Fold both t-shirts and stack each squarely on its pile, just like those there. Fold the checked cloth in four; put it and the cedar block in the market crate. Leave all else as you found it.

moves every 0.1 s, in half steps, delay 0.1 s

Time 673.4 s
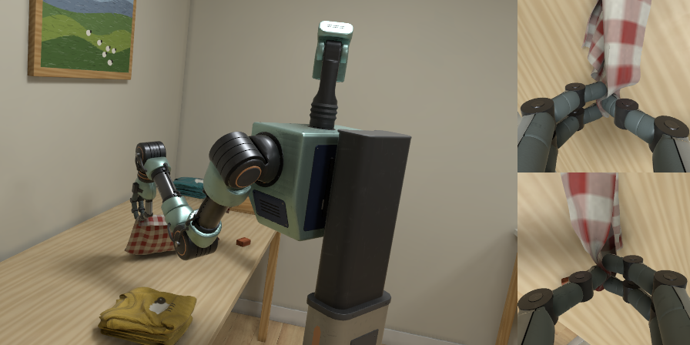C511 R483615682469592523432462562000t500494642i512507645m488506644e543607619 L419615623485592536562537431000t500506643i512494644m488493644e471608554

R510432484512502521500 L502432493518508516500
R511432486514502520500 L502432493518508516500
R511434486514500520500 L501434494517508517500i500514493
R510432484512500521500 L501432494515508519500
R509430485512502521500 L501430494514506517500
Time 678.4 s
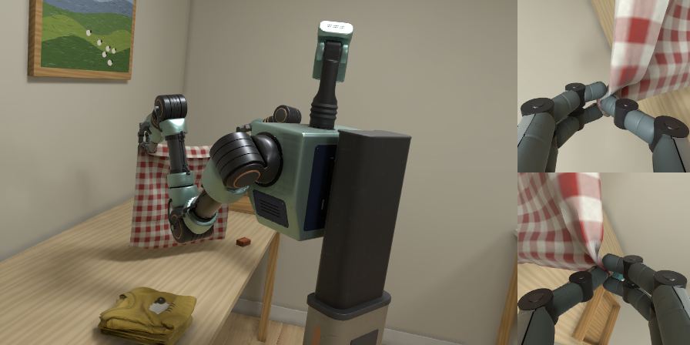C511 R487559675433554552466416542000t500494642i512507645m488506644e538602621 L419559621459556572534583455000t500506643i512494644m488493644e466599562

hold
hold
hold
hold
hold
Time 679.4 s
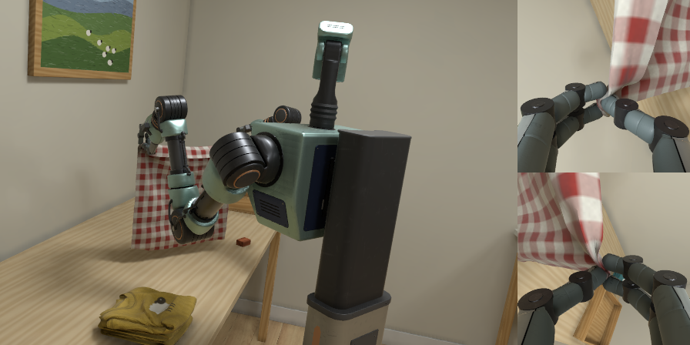C511 R488560675434554552466417544000t500494642i512507645m488506644e538602620 L419560621458557571535582455000t500506643i512494644m488493644e467600562

R505518496497502497500 L505518496496496498500
R502518496495502497500 L503518497493494498500
R502518499495502497500 L500518500490494498500
R498516504495504494500 L498516504490494498500
R492516509497506493500 L493514511490494498500
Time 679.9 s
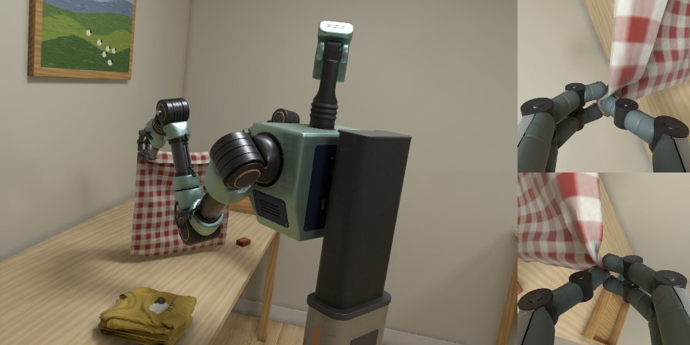C511 R488565675436558551464419547000t500494642i512507645m488506644e538604618 L419565621457562565538578451000t500506643i512494644m488493644e471600564

R484512513497506490500 L489514514490494498500
R484510515498508488500 L485512517489494496500
R484510518498508488500 L484510518489496496500
R485512517497506490500 L487510519490496498500
R487512516497506490500 L487512516490496498500
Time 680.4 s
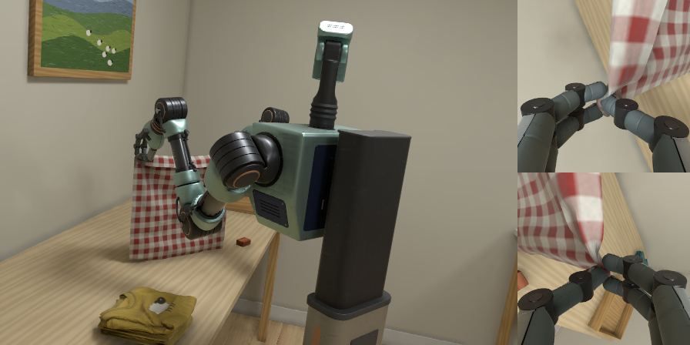C511 R484569680446566553459425552000t500494642i512507645m488506644e533600616 L415569626456570556543572445000t500506643i512494644m488493644e472597567

R489512514496506488500 L490514516490498498500
R489512514494506489500 L489512514493498498500
R487512516495506491500 L487512516495498497500
R487512516495506491500 L487512516495500497500
R487510516494504489500 L489512514495500497500
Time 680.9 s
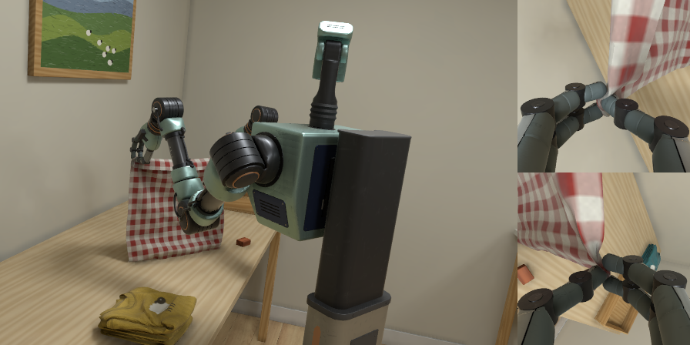C511 R480573684456573552456432558000t500494642i512507645m488506644e530597618 L411573630457575551546566441000t500506643i512494644m488493644e469594569

R489510512494504489500 L490510513495500497500
R490510510495504491500 L492508512495500497500
R492508509498502494500 L493508511496500498500
R495504507499502496500 L495504507
R498502504499502496500 L498502504499500498500
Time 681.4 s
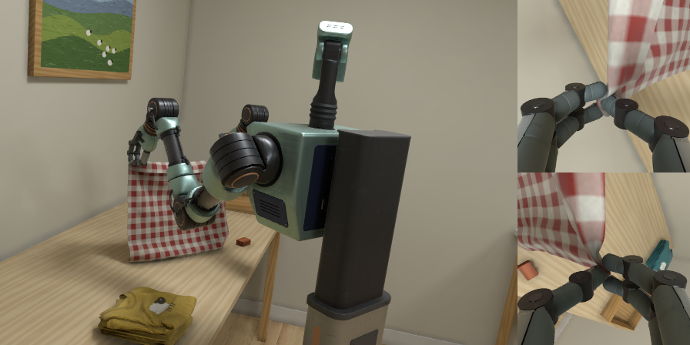C511 R478576687462578550452437562000t500494642i512507645m488506644e529594620 L409576633459578547548563438000t500506643i512494644m488493644e467592569

R498500501
hold
L500498497
hold
hold
L502498499
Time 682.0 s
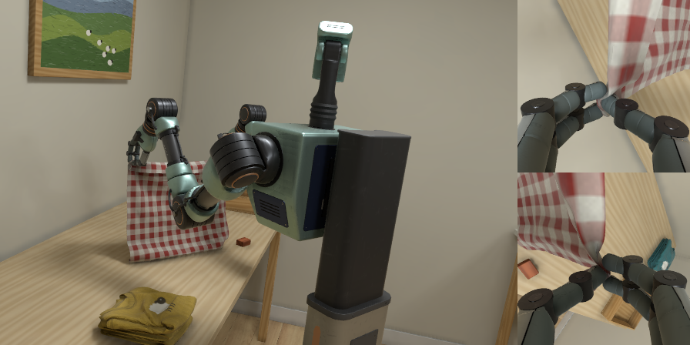C511 R477576688464579550452438562000t500494642i512507645m488506644e528593620 L408576634460578547548562438000t500506643i512494644m488493644e466592569

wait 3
R502494496501498502500 L503494497
R503490495504494502500 L503490495501500502500
R506486492507492502500 L505484493504502505500
R510480490510488502500 L508482491505504506500
R511476488513486503500 L508478488507506505500
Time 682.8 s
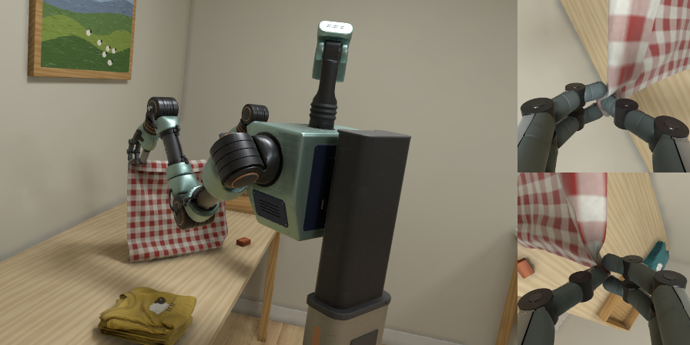C511 R478574687461577551450436558000t500494642i512507645m488506644e529594620 L409574633458577549546564439000t500506643i512494644m488493644e466592569

R511474488514484504500 L510474487507506505500
R511476486514484504500 L510474484508506506500
R513476484514484504500 L513474484508506506500
R513476484514486504500 L512476483508504506500
R515474483513486503500 L512476483508504506500
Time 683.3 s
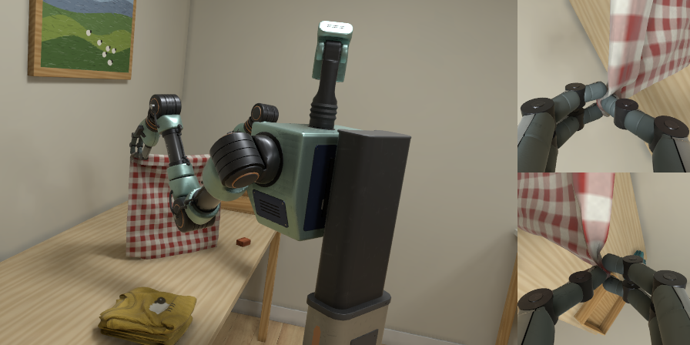C511 R480568684451569554445428542000t500494642i512507645m488506644e530596619 L411568630457571556540570441000t500506643i512494644m488493644e467593568

R515476483511486504500 L515476483508504506500
R516476482511488504500 L516476482508504506500
R518478481509488505500 L518476481507504505500
R518476478509488505500 L518478478507504505500
R519478479508490504500 L517478476507502505500
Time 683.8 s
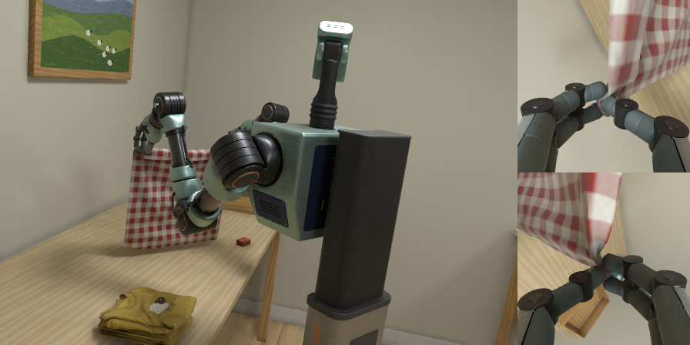C511 R484562679441561554444422527000t500494642i512507645m488506644e533599619 L415562625456564562533576445000t500506643i512494644m488493644e469595567

R516482479508492504500 L516482479507502505500
R513486484507494502500 L513486484505502503500
R508490488504496502500 L510490490503502503500
R505494493503498500500
L502496496
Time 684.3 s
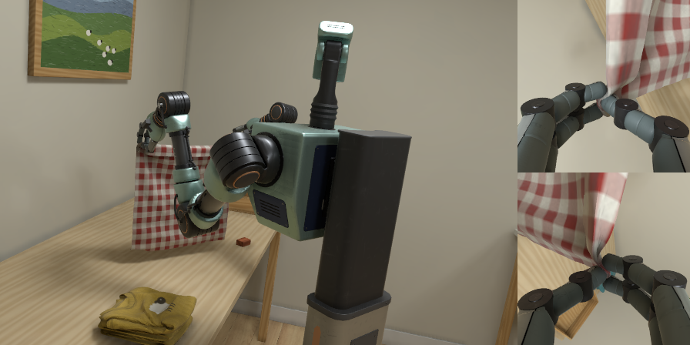C511 R487559676438557554444420521000t500494642i512507645m488506644e534600618 L418559622455561565530579447000t500506643i512494644m488493644e470596567

hold
R502496499
L502498499
hold
hold
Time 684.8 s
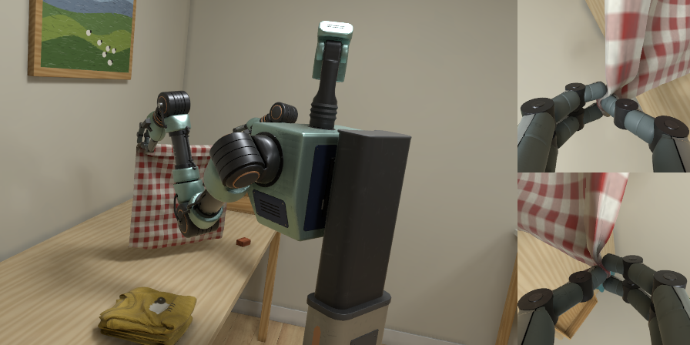C511 R487559676438557554444420520000t500494642i512507645m488506644e534600618 L417559622455561565530579447000t500506643i512494644m488493644e470596567

hold
hold
hold
hold
hold
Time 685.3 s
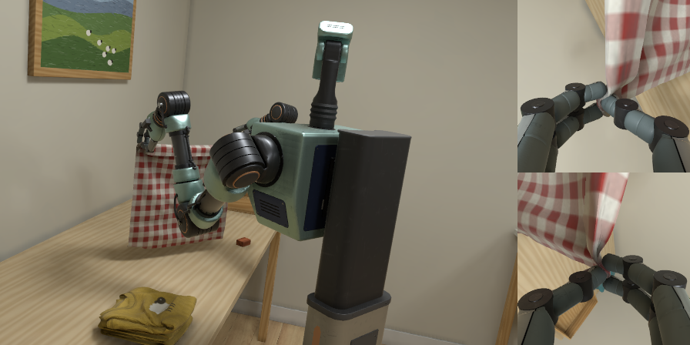C511 R487559676438557554444420520000t500494642i512507645m488506644e534600618 L417559622455561565530579447000t500506643i512494644m488493644e470596567

hold
hold
hold
hold
hold
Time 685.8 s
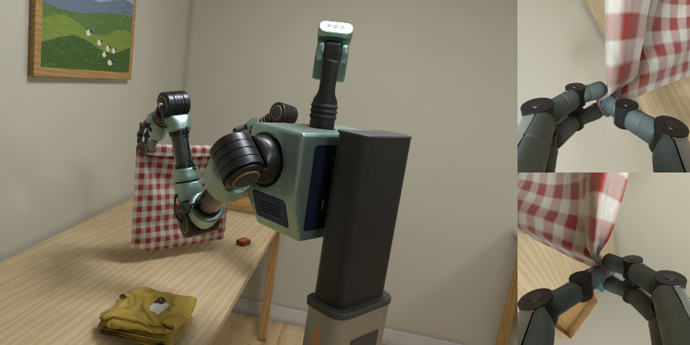C511 R487559676438557554444420520000t500494642i512507645m488506644e534600618 L417559622455561565530579447000t500506643i512494644m488493644e470596567

hold
hold
hold
hold
hold
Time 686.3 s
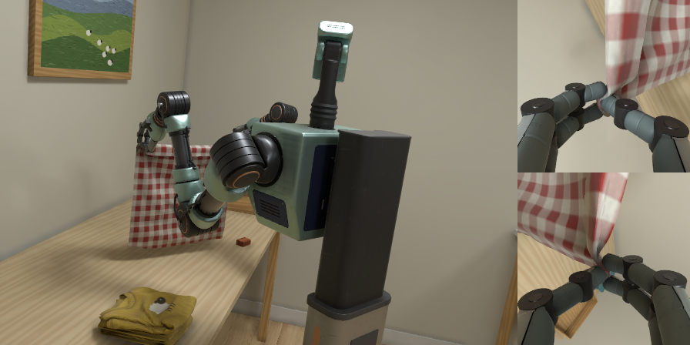C511 R487559676438557554444420520000t500494642i512507645m488506644e534600618 L417559622455561565530579447000t500506643i512494644m488493644e470596567

hold
hold
hold
hold
hold
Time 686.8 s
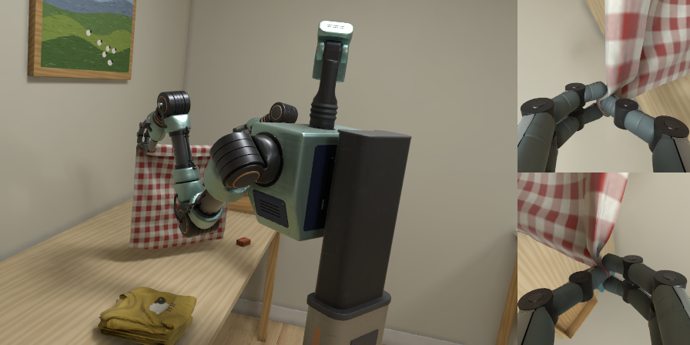C511 R487559676438557554444420520000t500494642i512507645m488506644e534600618 L417559622455561565530579447000t500506643i512494644m488493644e470596567

hold
hold
R502498499497502503500
R504500499495506504500 L504498499502500499500
R506500501492510506500 L506500501503502497500
R506502501489514509500 L508502501
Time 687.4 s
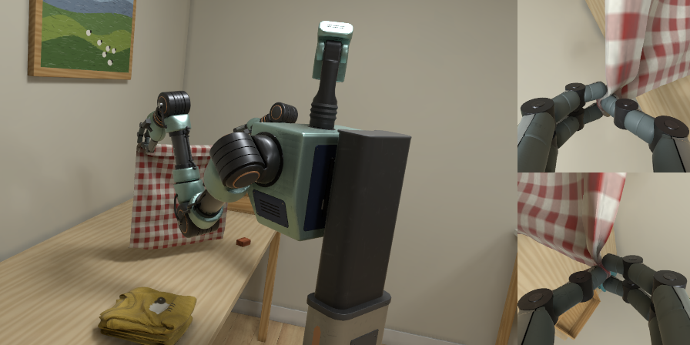C511 R487559676438557554447419525000t500494642i512507645m488506644e534600618 L418559622456561566531579448000t500506643i512494644m488493644e470597567

R507502502486518511500 L508502501502504499500
R508502501484520513500 L510502502503504497500
R510502502484520513500 L508504504503504497500
R508502501483520511500 L507504502503504497500
R507502502485518510500 L508502501
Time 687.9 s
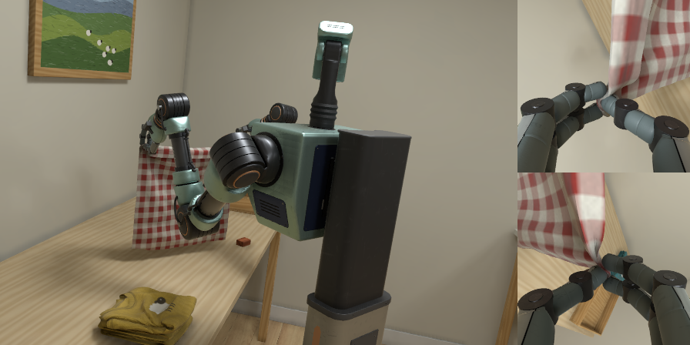C511 R489560677442558557461419544000t500494642i512507645m488506644e533600617 L420560624459560569531580448000t500506643i512494644m488493644e470598566

R507502502486518511500 L508502501503502497500
R510502502486520511500 L510502502503504497500
R510502502486520511500 L510502502503504497500
R507502502486518511500 L508502501
R507502502486516511500 L507502502503502497500
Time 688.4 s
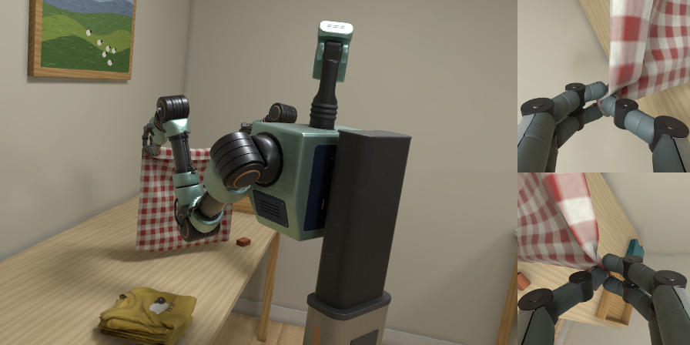C511 R491561678445560558477422558000t500494642i512507645m488506644e533600617 L421561624462559571531580449000t500506643i512494644m488493644e471599565

R506500501488512507500 L507502502
R504500499493510503500 L506500501502502499500
hold
R502498499
R502498499501500502500
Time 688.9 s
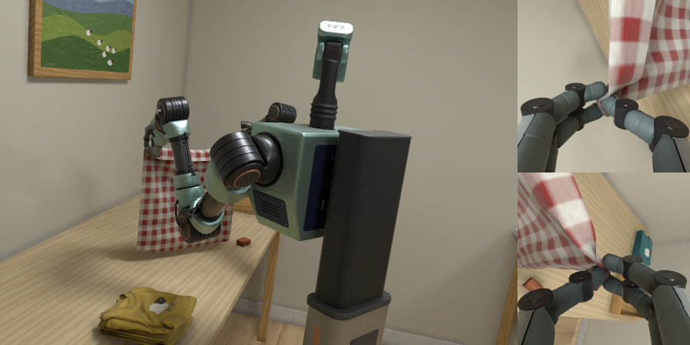C511 R491562679448562559486426565000t500494642i512506645m488506644e533599617 L422562625463559572531581450000t500506643i512494644m488493644e471599565

L502498499
hold
hold
hold
hold
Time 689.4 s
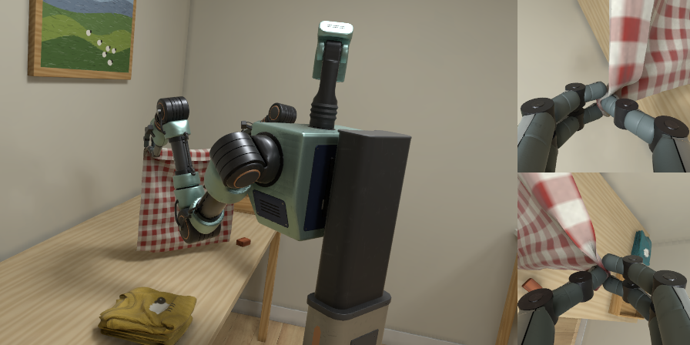C511 R491562679447561559486425565000t500494642i512506645m488506644e533600617 L422562625463559572531581450000t500506643i512494644m488493644e471599564

hold
hold
hold
hold
R502500499 L502502499
R502504499499498498500 L502506499497500500500
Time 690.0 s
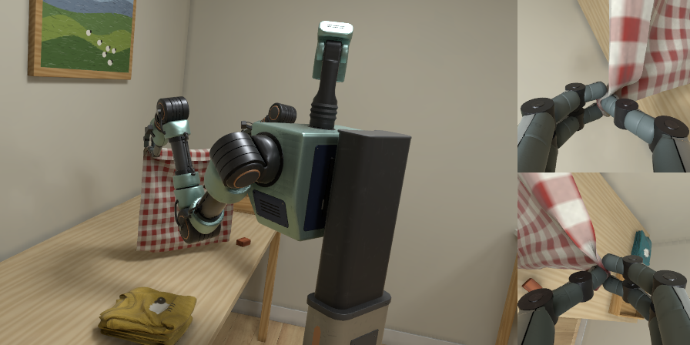C511 R491562679447561559486425565000t500494642i512506645m488506644e533600617 L422562625463559572531581450000t500506643i512494644m488493644e471600564

R502510499497498500500 L502510499496502498500
R500514497497498500500 L502512499495502497500
R499516496497498500500 L499516498493502498500
R497516497499496498500 L497516497493502498500
R499514498497496497500 L497514497492500496500
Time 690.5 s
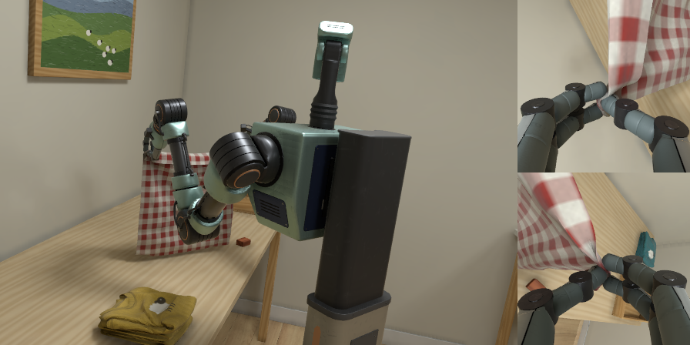C511 R491566679447563556484427566000t500494642i512506645m488506644e536602617 L422566625465563569532577445000t500506643i512495644m488493644e470600563

R496512498497494497500 L496512498492496496500
R495508497499494498500 L493508498495492497500
R491506495497492500500 L491504495495488497500
R485504491497490500500 L487502490495486497500
R481502490499490498500 L482502491496484498500
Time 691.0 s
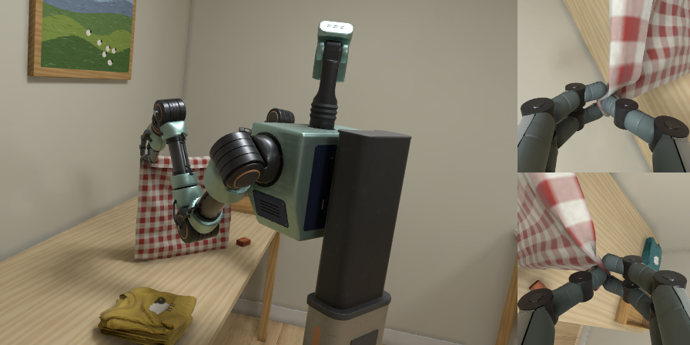C511 R488569678444565551479429567000t500494642i512506645m488506644e537602619 L419569624463568563539573444000t500506643i512494644m488493644e470599565

R480502491499492498500 L480502491499482498500
R478500492499492498500 L481502492499484498500
R481500495497494500500 L481502495499488498500
R482500497496496498500 L480502498500492500500
R482500500495498497500 L482500500
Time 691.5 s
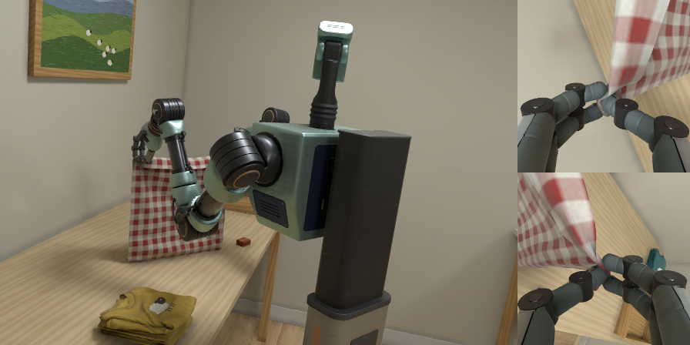C511 R483570677442567547474430567000t500494642i512506645m488506644e535601618 L414570623457570557546571448000t500506643i512494644m488493644e470598565

R482502500495498497500 L483500498
R484500500495498497500 L483500498
R486500499 L486500499
R490498498496500498500 L492500499
R496498498 L496500498
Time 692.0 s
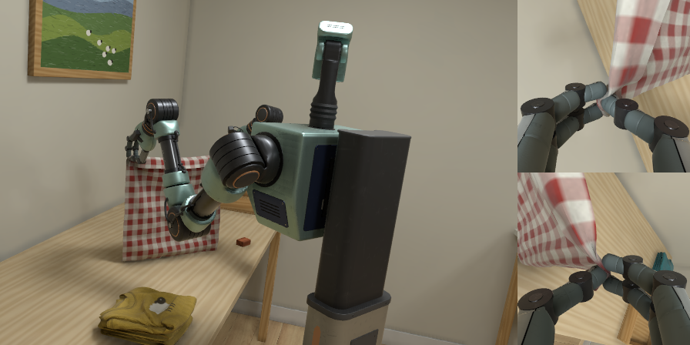C511 R478570677444571543471434570000t500494642i512506645m488506644e532598618 L409571623456570557547572448000t500506643i512494644m488493644e464598562

R500498500 L499498498
hold
hold
L502498499500498500500
hold
